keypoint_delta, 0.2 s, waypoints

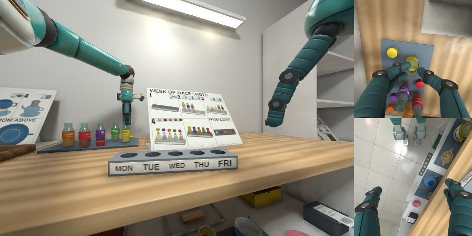R 188 -3 112, 0 100 0, -70 0 72, 126, tips 0 -75 146, 12 74 147, -12 74 147. L -241 18 567, 0 100 1, 39 1 -92, 16, tips 0 17 146, 12 -13 147, -12 -19 147. Base. Head 46 0. Camera 126, 0 0 100, 100 0 0

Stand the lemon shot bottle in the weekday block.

L500500500494500515506500485t500484494i500510496m500513496 B500500500
